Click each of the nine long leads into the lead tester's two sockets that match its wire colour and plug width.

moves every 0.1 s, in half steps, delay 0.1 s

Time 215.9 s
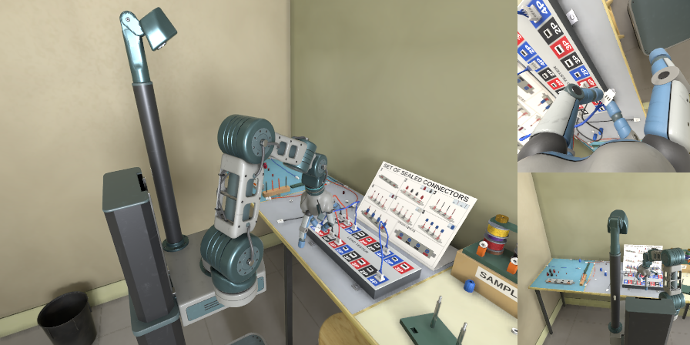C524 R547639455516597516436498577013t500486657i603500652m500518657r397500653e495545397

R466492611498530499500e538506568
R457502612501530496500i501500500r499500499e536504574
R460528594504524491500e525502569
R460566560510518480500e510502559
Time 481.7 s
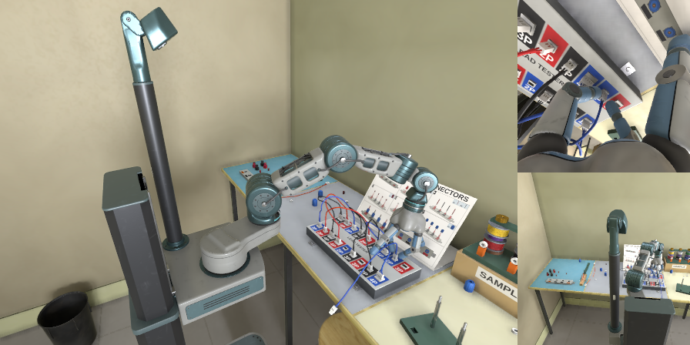C524 R611662440483598491541499409018t500481658i622500639m500518658r374500636e554576449

R532452512514500473500r499500499
R542444518517502468500t500501500r503500503
R551438524517502466500r504500505
R557430526515500465500
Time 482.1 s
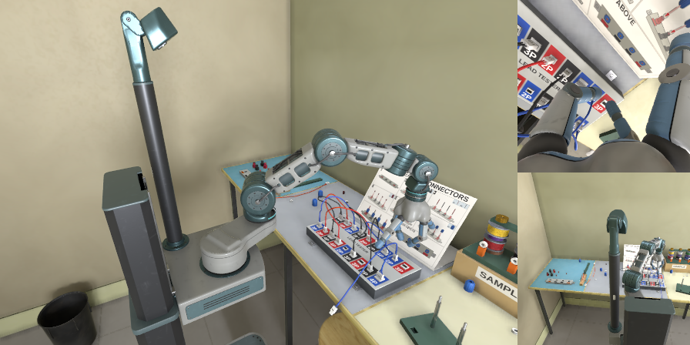C524 R620651444504600502541500409016t500482658i624500638m500518658r374500636e547569447

R560426527514500469500
R558424526511500476500r501500501
R549422518507500488500
R536420513503500499500
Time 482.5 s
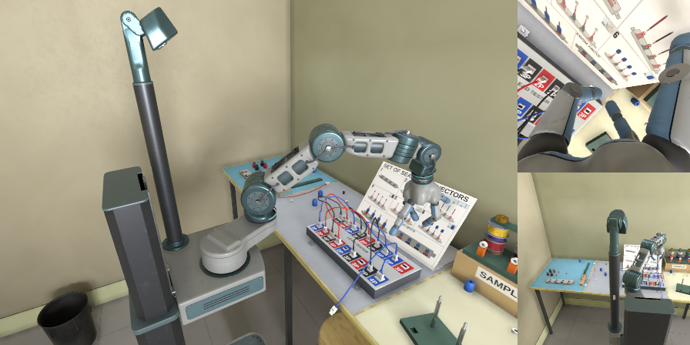C524 R632635449521597509541500409016t500482658i624500638m500518658r376500638e547566445

R521426508500500506500
R509440504496500509500
R503466499497500507500
hold
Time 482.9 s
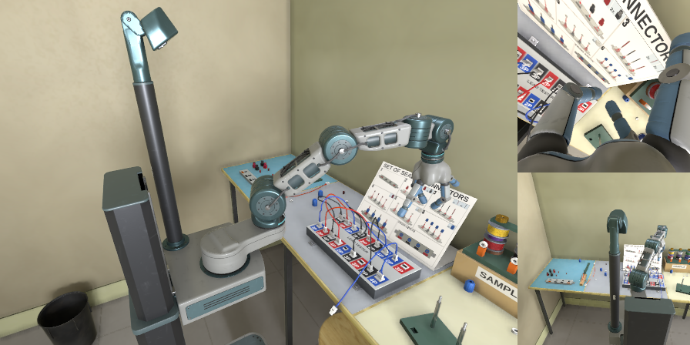C524 R635622450516598507541500409016t500482658i624500638m500518658r376500638e554567439

hold
hold
hold
hold
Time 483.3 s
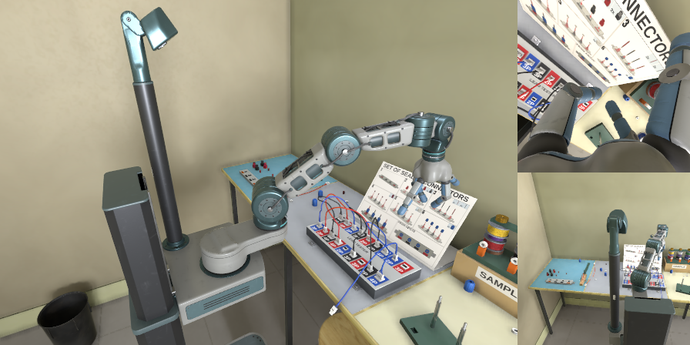C524 R634622450516598507541500409016t500482658i624500638m500518658r376500638e554567439

Re497490497
Re494482493
Re496480488
Re497484484
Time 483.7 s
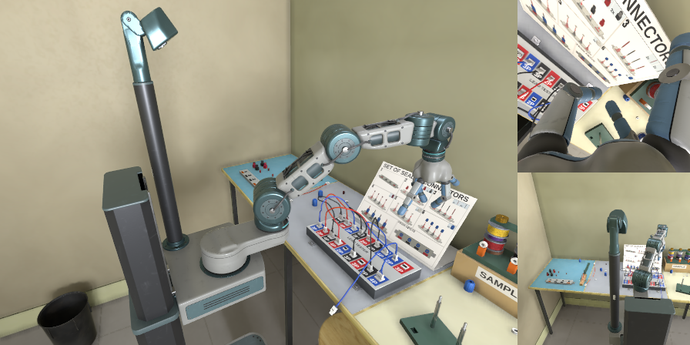C524 R634622450516598507541500409016t500482658i624500638m500518658r376500638e554564437

Re498488482
Re501492481
Re502494477
Re503498475
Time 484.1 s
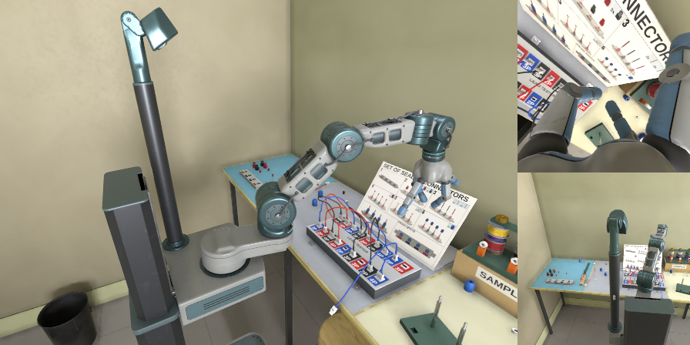C524 R634622450516598507541500409016t500482658i624500638m500518658r376500638e554562433

R498500499500498500500t500498500m500502500e503500475
R491496495500490500500e498496476
R483492489499478502500
R470486482499464502500
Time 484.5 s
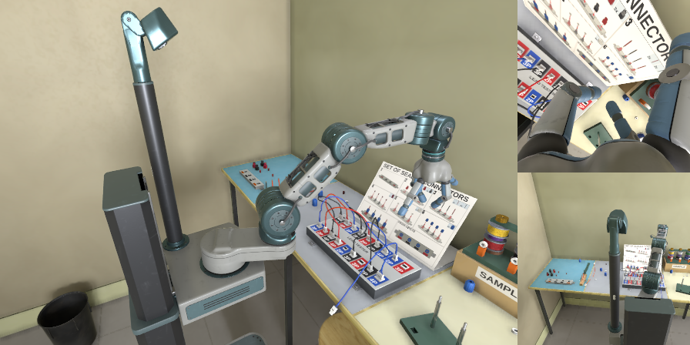C524 R633621449515599508548500412020t500481658i624500638m500519658r376500638e553561428

R460482476497450501500
R447478469496436500500
R436474465493424502500
R431472463490418498500
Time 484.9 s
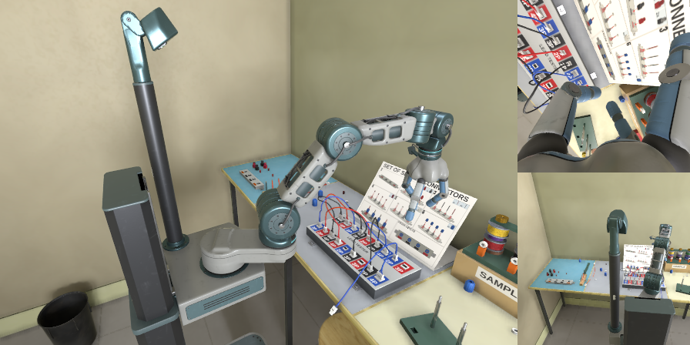C524 R622617443511599510581497442020t500481658i624500638m500520658r376500638e546555422

R427472462489414496500
R425474461486412497500
R426476459484412498500
R427482462483414500500
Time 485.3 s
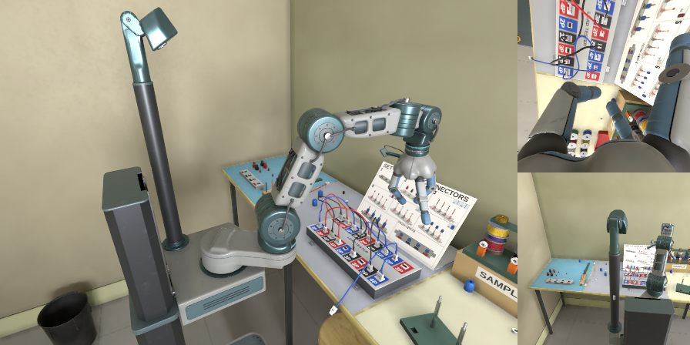C524 R607611435509599506600491502020t500481658i624500638m500520658r376500638e531547416

R427488462483414500500
R429494462484412503500
R429498460485412505500
R429500460488412504500e442490467
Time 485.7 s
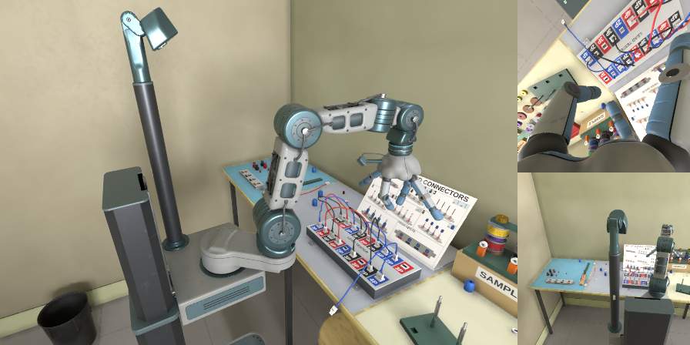C524 R591610427506600500578495562020t500481658i624500638m500520658r376500638e517543411

R427500462489412502500e436492461
R426498459492412499500
R426500459495412496500
R428500460497412492500
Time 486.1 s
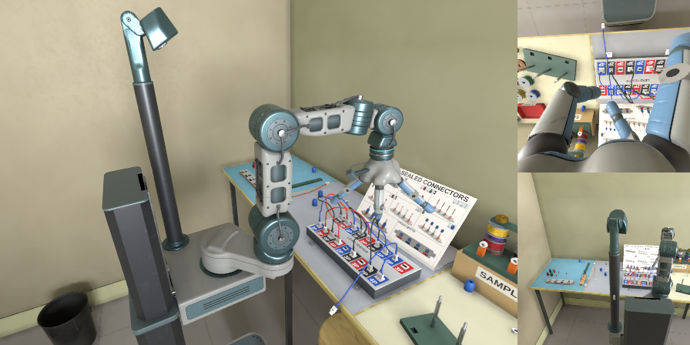C524 R576610418509600499525499597020t500481658i624500638m500520658r376500638e501542401

R428500460499412491500e407508441
R428502460501412492500e410510444
R426508457503414493500e415510455
R433538462505420493500
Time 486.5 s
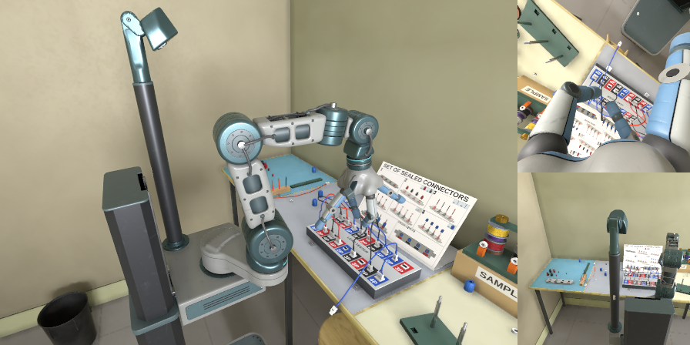C524 R561611410515599506462500592020t500481658i624500638m500520658r376500638e481544390

R442576467504430495500
R461608479503452497500
R479624488503474499500e516492491
R489632494502486501500e547484484
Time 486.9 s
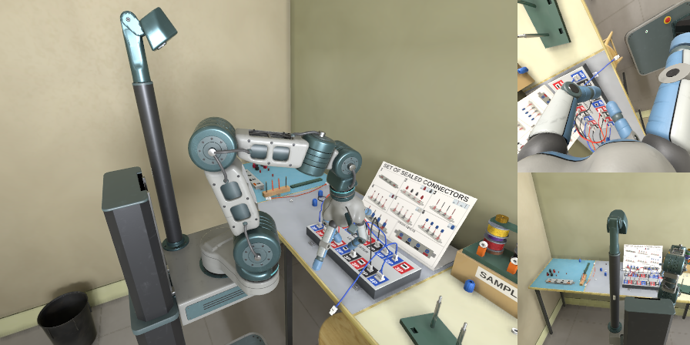C524 R552631405514598514430499571020t500481658i624500638m500520658r376500638e476544387

R492632493500490500500e571484482
R492622493501492498500e580494487
R491610495499492497500e579506494
R493592495499494497500e571514499
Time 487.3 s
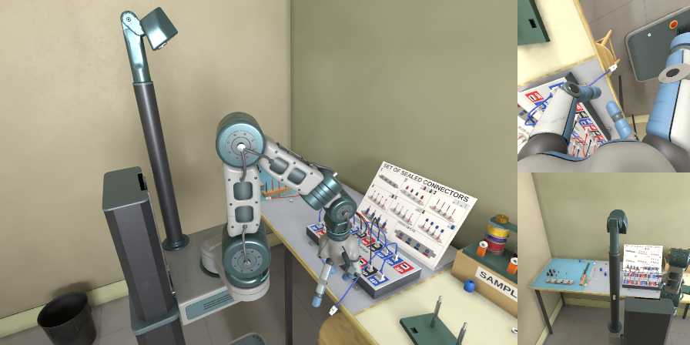C524 R550657404512598516425499566020t500481658i624500638m500520658r376500638e492542384

R497574497501494498500e558520500
R499550497e539518500
R499532497e523516500
R501514498
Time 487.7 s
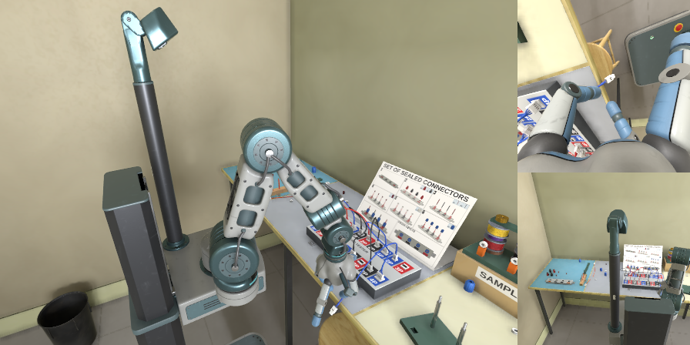C524 R549669404512598517423499563020t500481658i624500638m500520658r376500638e501546384

R502506501498500499500
R502500501
hold
hold
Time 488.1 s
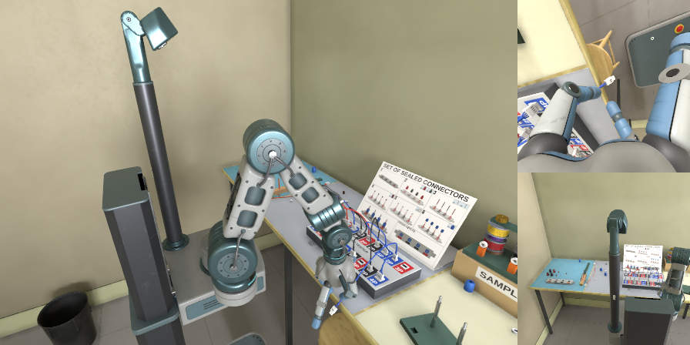C524 R549670404513598516423500563020t500481658i624500638m500520658r376500638e502546384

hold
R500510500503502497500
R498520499506504496500
R499532497507506494500e511518493
R500538500507508492500e515526493
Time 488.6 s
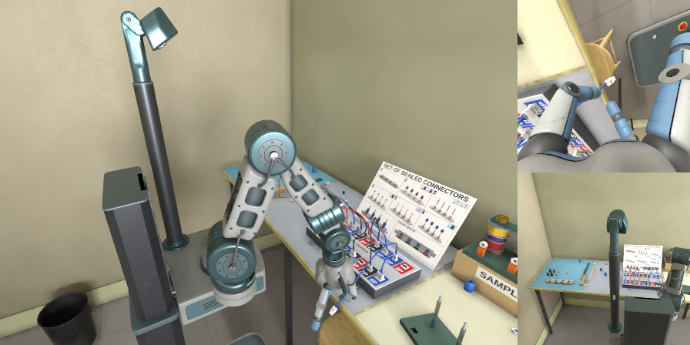C524 R549673403515597518424499565020t500481658i624500638m500520658r376500638e504548384

R498540499510510491500e512524490
R498538499510510491500e517526489
R499536497507506494500e515524493
R500528500504502495500
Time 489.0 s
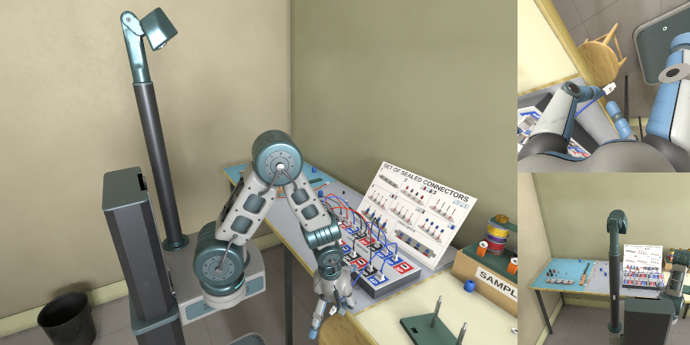C524 R549681403522595523428499570020t500481658i624500638m500520658r376500638e507554382

R500522500
R500514500
hold
R500502500
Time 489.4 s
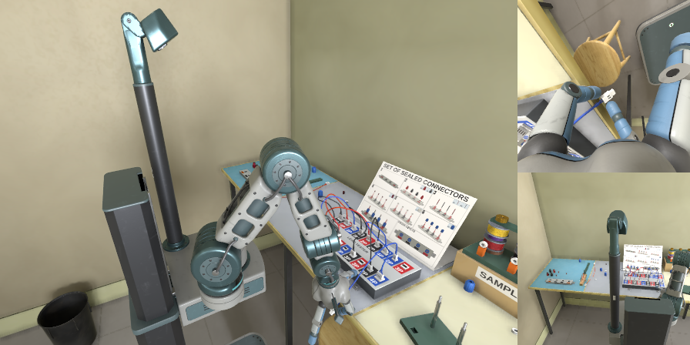C524 R549685403523594524429500570020t500481658i624500638m500520658r376500638e510556382

Rt500505500m500494500
hold
Rt500506500m500494500
Rt500506500m500494500
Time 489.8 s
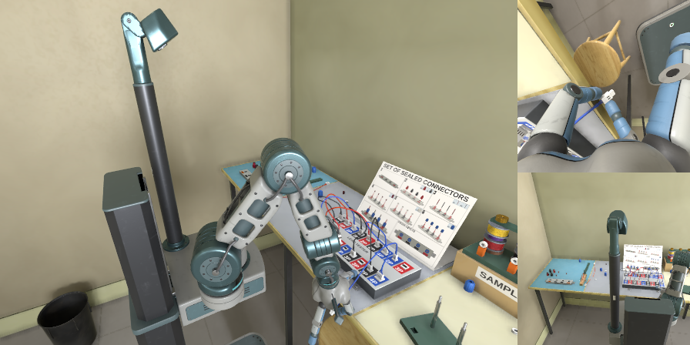C524 R549685403523594524428500570012t500485658i624500638m500516658r376500638e510556382

Rt500503498i499500501m500495497r501500501
Rt500505496i495500504m500490494r503500503
Rt500507494i493500506m500486491r507500506
Rt500508496i493500506m500488493r507500506
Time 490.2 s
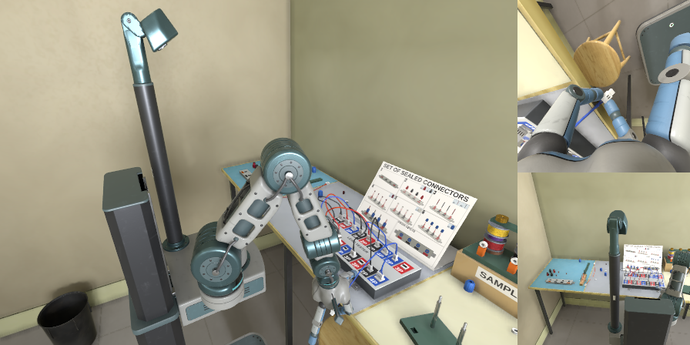C524 R549685403523594524428500570009t500486657i622500640m500514657r377500639e510556382

Ri493500505r507500506
Ri493500505r507500505
Rt500508496i493500505r507500505
Ri493500505r507500505
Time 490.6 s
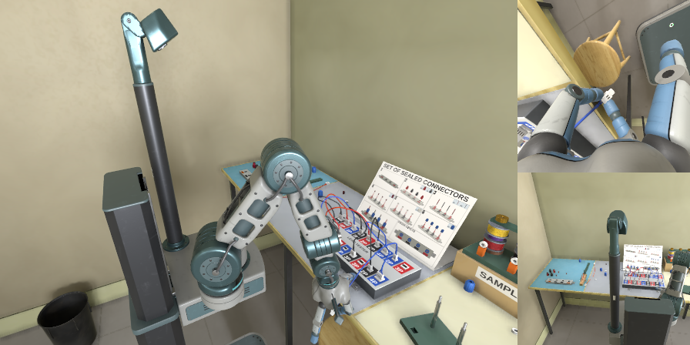C524 R549685403523594524428500570008t500486657i613500647m500513657r386500647e510556382

R500496500i493500505r507500505
R500486500i493500504r507500504
R500472500i493500504r503500502
R500454500
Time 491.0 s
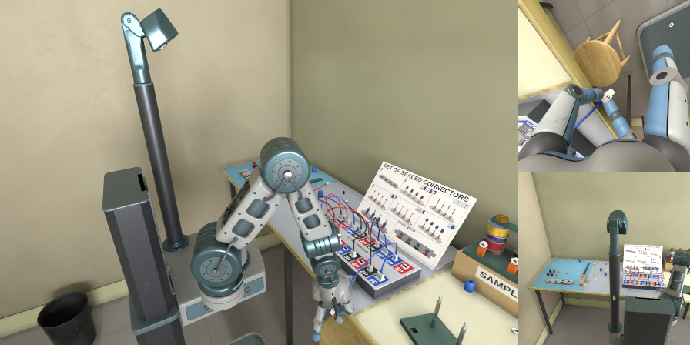C524 R549683403523594524428500570008t500486657i605500652m500513657r394500652e507554382

R504436501499502502500i495500503m500488494r502500501
R509420504i496500502r501500500
R522404509497502503500
R536390512493502506500r502500501
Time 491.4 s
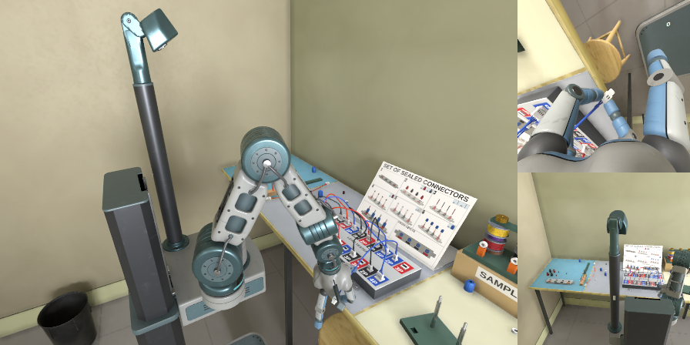C524 R550669404523594523429500571008t500486657i599500655m500513657r396500653e494547381

R549384518493504508500i499500500r504500502
R554382527493506508500
R548390544493510508500
R534400569493518508500i499500500r503500501
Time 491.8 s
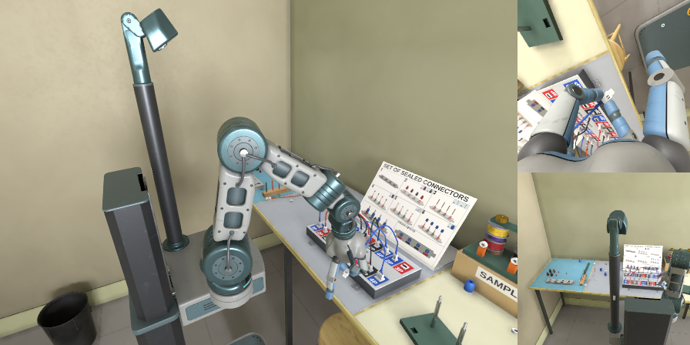C524 R560644408519597518432500573008t500486657i598500656m500513657r399500654e488543383

R509424595495524507500
R482454615499528504500r503500501
R462490618499530502500
R449526611500528500500e515502534
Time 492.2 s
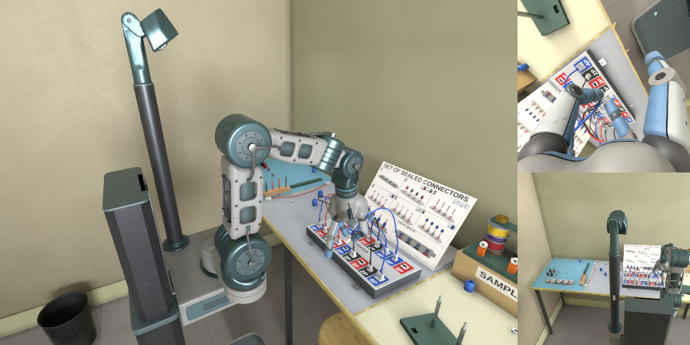C524 R560631428518598512447500585008t500486657i597500656m500513657r402500655e490543387

R448562587501522498500
R447596550501514496500
R462616522503506497500
R476620506
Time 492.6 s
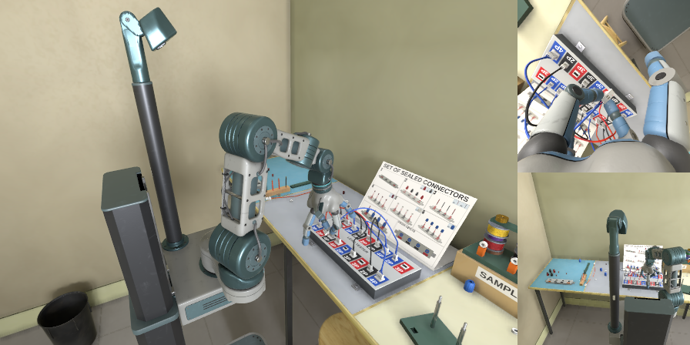C524 R549646444521597509459501591008t500486657i597500656m500514657r403500656e494544395

R497600507503498497500
R530572518
R547544522503500497500
R548524520
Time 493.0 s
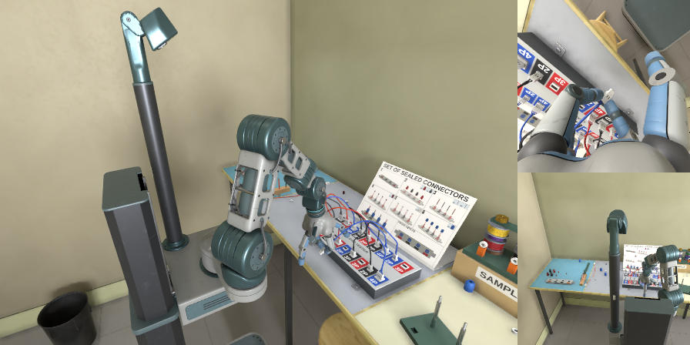C524 R552664446523597510459500591008t500486657i597500656m500514657r403500656e504549405

R533516515501500498500
R515518506e512516513
R504518501
hold
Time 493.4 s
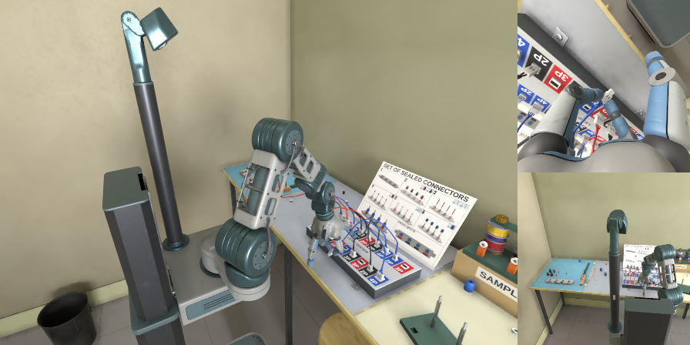C524 R557669449523597510459500591008t500486657i597500656m500514657r403500656e508552409

hold
hold
hold
R500502500t500506497m500491495
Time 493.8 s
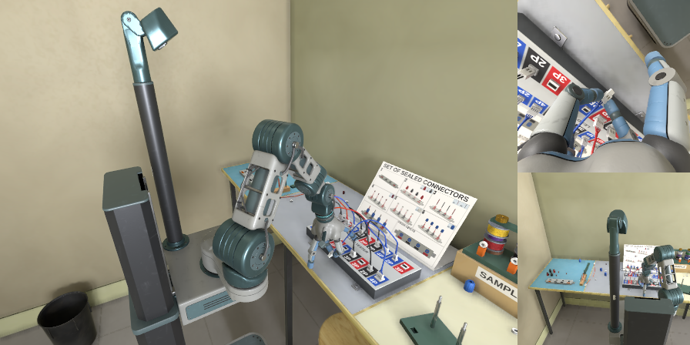C524 R557669449524597511459500591008t500486657i597500656m500514657r403500656e508552409

R503506499t500505498i502500500m500493497r499500500
R501508498t500504498i504500498m500494497r496500498
R498510499t500503499i507500497m500495498r494500497
R498510499i508500496r492500496
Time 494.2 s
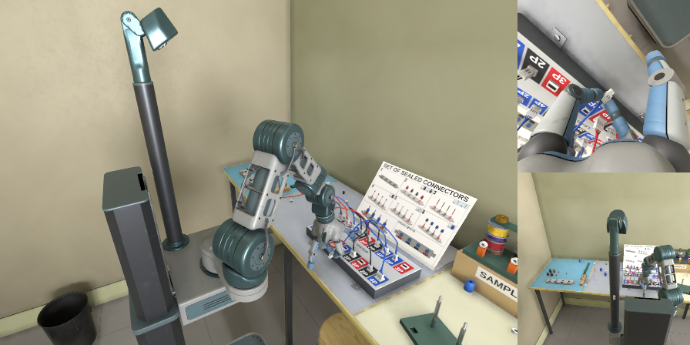C524 R557670449524597511459500591009t500486657i599500655m500514657r401500655e509552409

R500510500t500503499i509500495m500496498r491500495
R502510501t500503499i508500495r492500495
R500512500i507500496r493500496
R500512500t500502499i505500496r495500496
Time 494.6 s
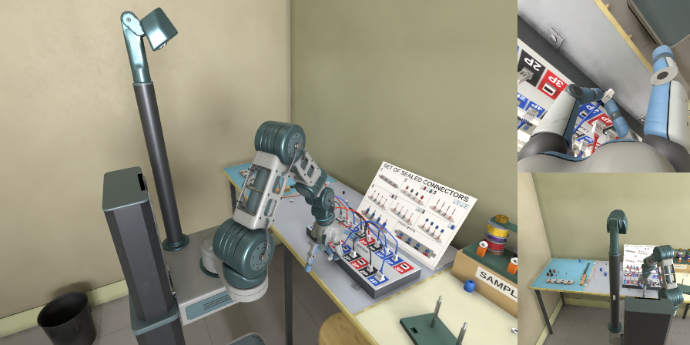C524 R557673449524597511459500591010t500486658i609500650m500514657r391500649e510553411

R498512499i504500497r496500497
R500512500m500496499r497500498
R500510500i503500498m500497499r497500498
R500508500
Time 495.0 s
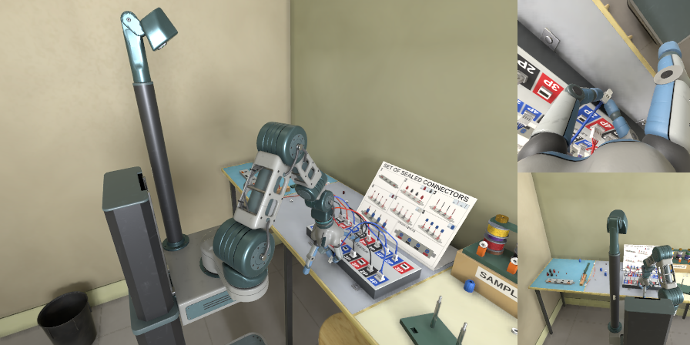C524 R557675449524597511459500591010t500486658i614500646m500514658r386500646e511554412

hold
R500502500r499500499
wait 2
R500498500t500505498i499500501m500492496r501500501
R500496500t500506497i495500504m500490495r505500504
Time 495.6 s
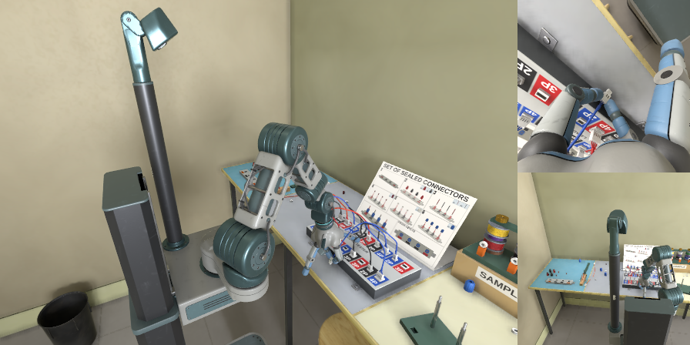C524 R557676449524597511459500591010t500486657i616500645m500515658r384500645e512555412

R496492499i493500505r507500505
R494488498t500506497r507500505
R493476497499500504500r507500505
R494466498498500506500i496500503r507500504
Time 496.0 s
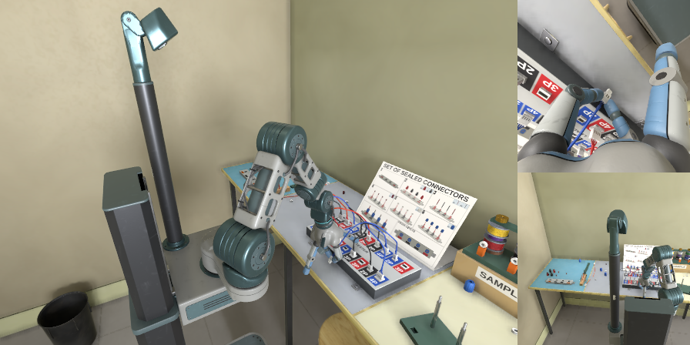C524 R556674448523597511459500591008t500487657i609500650m500514657r391500650e510553410

R504464501501500496500i495500503r506500503
R515466506506500483500
R525464512513500471500i499500500r505500502
R537462516515500467500i499500501r505500503
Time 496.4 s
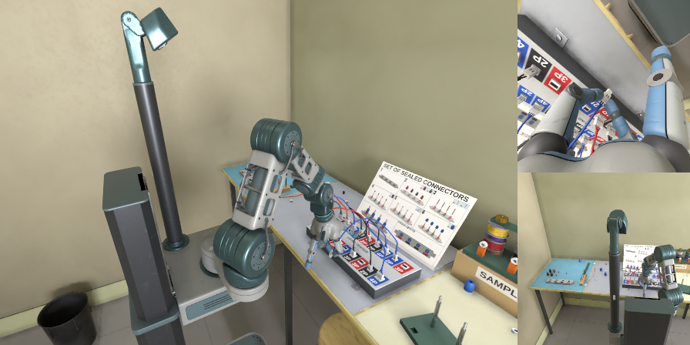C524 R558666449530595513459500591008t500487657i605500653m500514657r398500653e505550407

R542476518512500475500i497500501
R543494521508500484500
R534504517504500491500i500500499
R522504510i497500501
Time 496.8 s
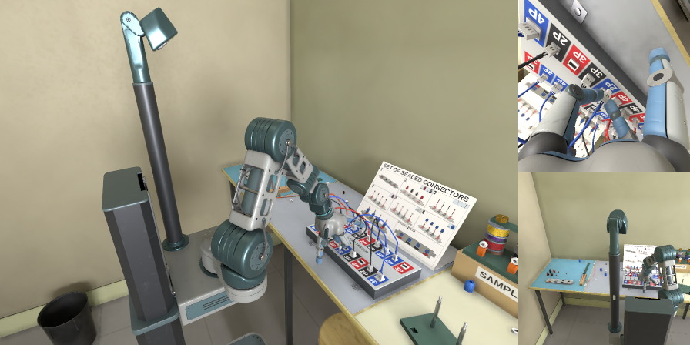C524 R567662453544587520459500591008t500487657i602500654m500514657r402500656e506550408

R509500504501500498500i495500502r500500499
hold
hold
hold
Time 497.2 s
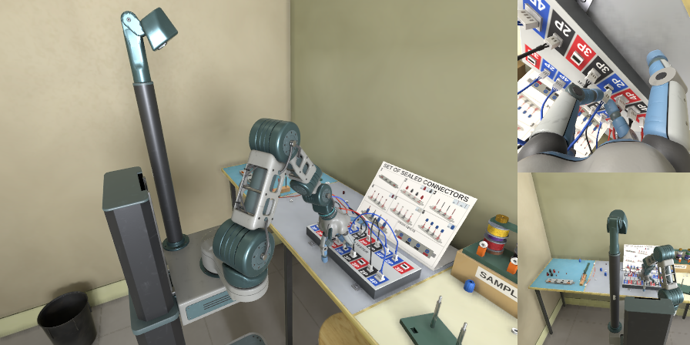C524 R569662454546587521459500591008t500487657i598500655m500514657r402500655e506551409

hold
R504502501496496499500
R507504503494492498500
R507504505493490495500
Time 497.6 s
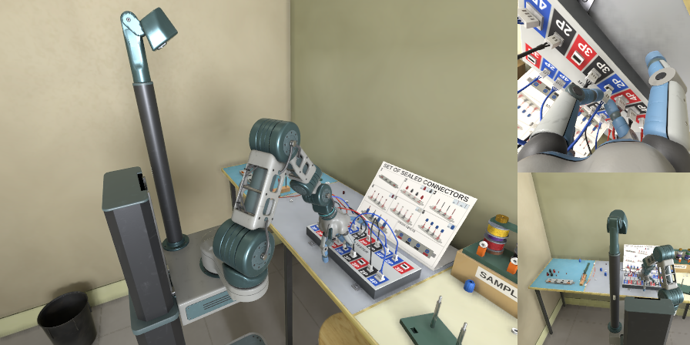C524 R570663454546587520456502590008t500487657i597500655m500514657r402500655e507551409

R506504502495490496500
R504506501
R502506501
R501508503e499508504
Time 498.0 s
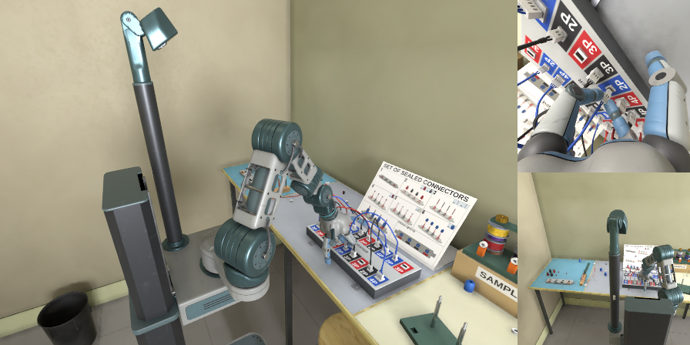C524 R571664455546586520453505588008t500487657i597500655m500514657r402500655e508552410

R499510502
R497508497
R495506496503500503500
R491504495
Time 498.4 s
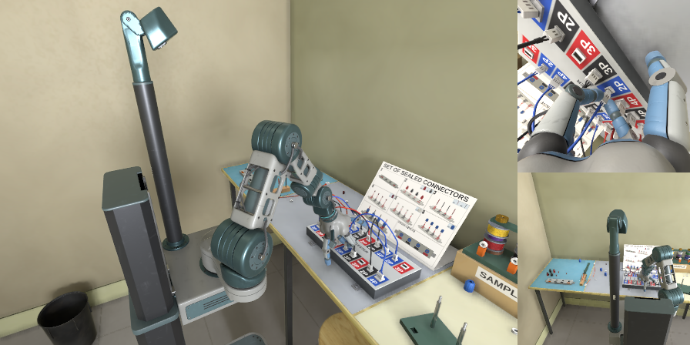C524 R570665455546586521453504588008t500487657i597500655m500514657r402500655e508553410

R491504495503500503500
hold
R499502497502500501500
hold
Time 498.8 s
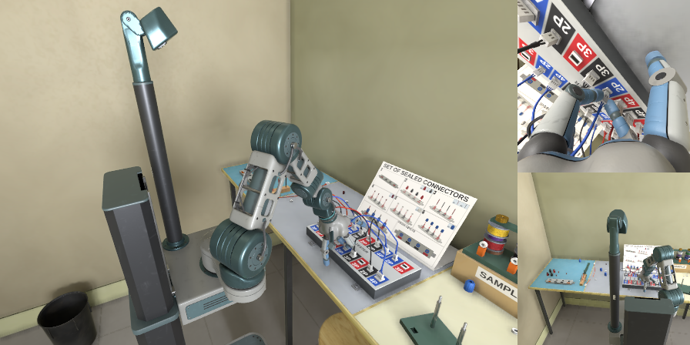C524 R569665454545586522453502588008t500487657i597500655m500514657r402500655e507552409

hold
hold
Rt500511494i504500499m500482490r497500499
R499504497t500518489i505500498m500471481r496500498
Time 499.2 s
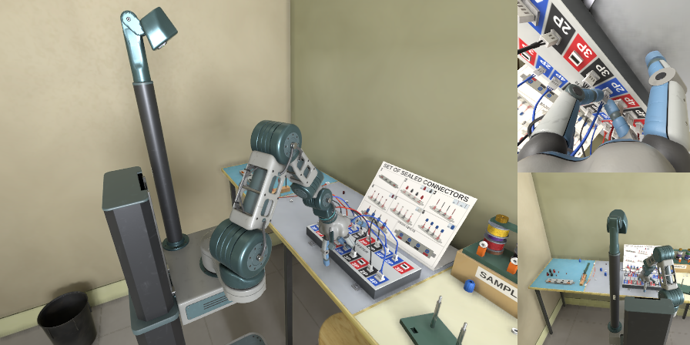C524 R569665454545586523452502588008t500487657i598500655m500514657r402500655e507552409

R501510498t500522486i502500499m500466476r498500499
R501514498i499500500r501500501
R503520499i497500501
R501524498r503500501
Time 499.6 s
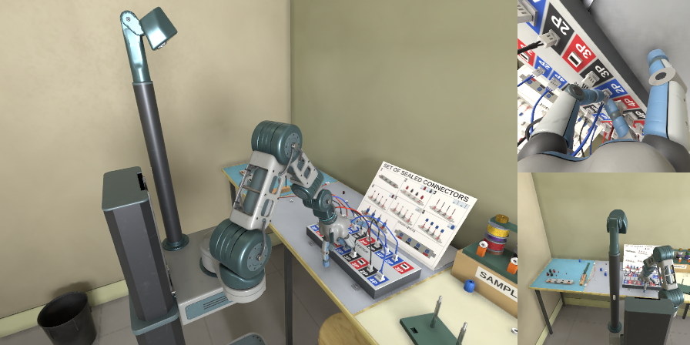C524 R569667454546586523452502588006t500488656i599500655m500513657r400500655e508553410

R501520498i498500501r502500501
hold
hold
R499506497
R499498497t500520487
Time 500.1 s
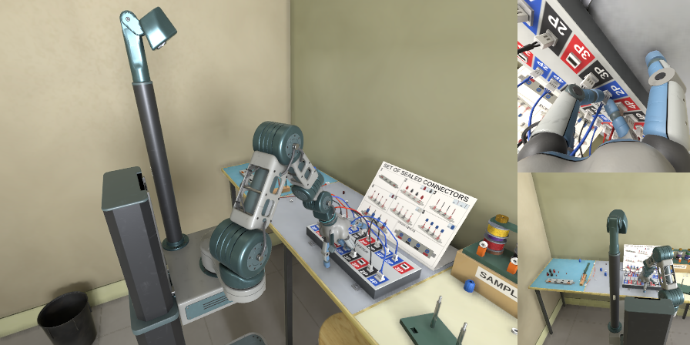C524 R570667454546586523453501588006t500488656i598500656m500513657r402500656e509553410

R499498497t500515491i507500497m500475483r494500497
R499498497t500504498i515500491m500490494r483500490
Rt500496501i520500488m500502500r483500489
Rt500495501i514500490m500503500r486500490
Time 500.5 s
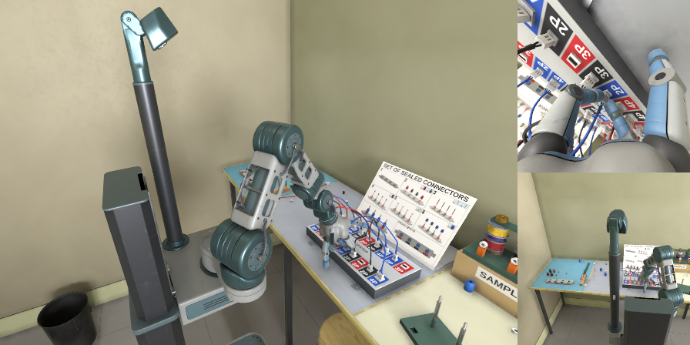C524 R570667454545586523452502588008t500487656i607500651m500514657r393500651e509553410

R500498500t500495501i512500490r486500489
R500496500499500502500t500497501i509500493m500502500r488500490
R498490499498500506500i506500496r489500491
R496486499495500509500t500498501i503500498m500501500r490500491
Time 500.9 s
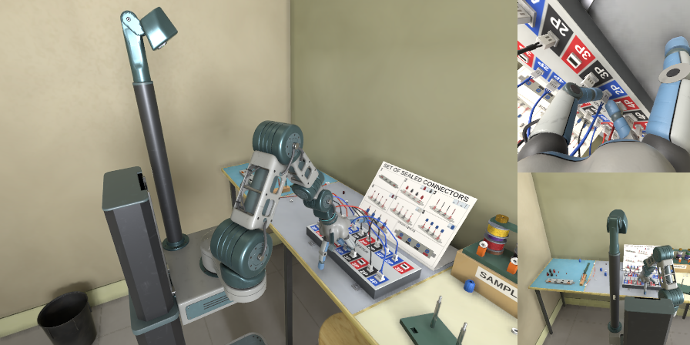C524 R569666454544587522453502588015t500483657i622500639m500517657r378500640e508552409

R493478497492500516500t500499501m500499500
R489470496489500524500t500501500
R481460493486498531500
R468450488483498534500r499500499
